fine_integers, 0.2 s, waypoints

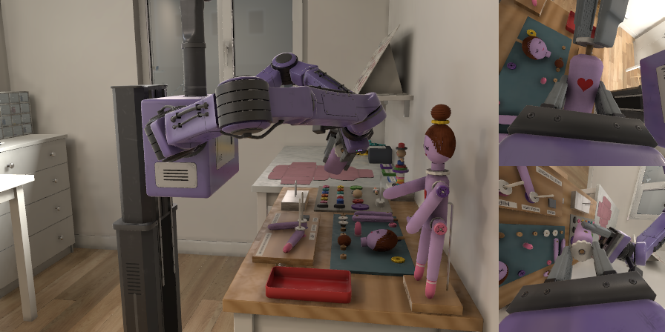R 447 -6 250, -22 82 -53, -29 46 84, 39. L 430 60 208, -23 -73 -64, -93 -2 36, 51. Base. Camera 451 -1228 438, -20 96 -19, 98 20 -2
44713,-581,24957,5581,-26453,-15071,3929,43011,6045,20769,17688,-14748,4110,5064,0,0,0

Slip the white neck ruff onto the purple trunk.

44504,243,24443,5573,-26463,-15076,0,42983,6058,20814,17686,-14748,4114,4075,-5,0,2
